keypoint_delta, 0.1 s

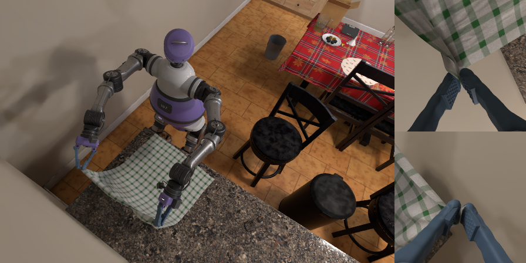R -386 947 399, -13 37 -92, -95 -32 1, 2. L -45 968 190, -34 59 -73, 58 75 33, 2. Camera 1249, 9 84 54, 99 -11 0

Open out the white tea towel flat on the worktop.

R498501500493498500501501500 L501501499499496497505503500
